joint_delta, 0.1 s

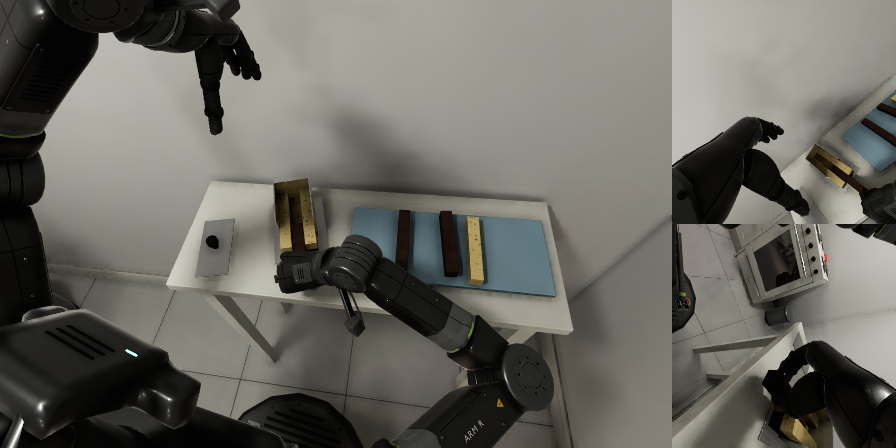R joints 72 40 -56 125 86 -68 -49, 398 -24 58, 46 22 -86, -44 90 -1, 20, tips 15 30 124, 23 65 125, 6 64 125, -10 43 56, -22 42 51. L joints 144 12 -78 65 92 -106 54, 474 35 441, 0 0 -100, -100 0 0, 96, tips 15 12 123, 21 -106 124, 4 -106 125, -13 -107 122, -28 -104 102. Torso joints 205. Base. Camera 115 -240 742, 52 22 -83, 28 -96 -8

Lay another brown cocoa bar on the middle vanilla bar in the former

R503487496476500499486485t503531488i498484495m499485494r500500500l501500500 B500500500
